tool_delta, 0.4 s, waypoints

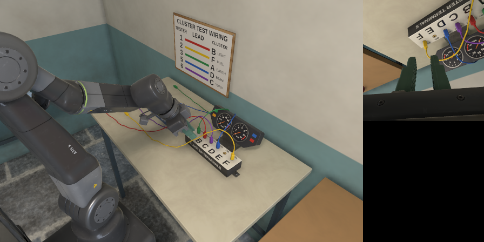R 21 535 612, 52 84 17, -16 -10 98, 20. Base. Camera 761, -1 62 78, 100 2 0

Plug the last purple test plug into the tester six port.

R500500500500500500500 B517601500
